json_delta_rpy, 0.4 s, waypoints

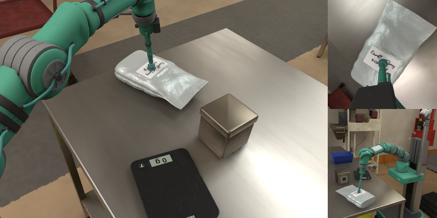R 776 363 943, 17 8 -98, -50 -85 -15, 0. Camera 317 -328 1543, 43 58 -69, 81 -58 2

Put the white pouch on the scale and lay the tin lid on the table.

{"arm": {"position": {"x": -5.0, "y": -2.4, "z": 47.2}, "rotation": {"roll": 0.3, "pitch": -0.7, "yaw": 0.7}}}
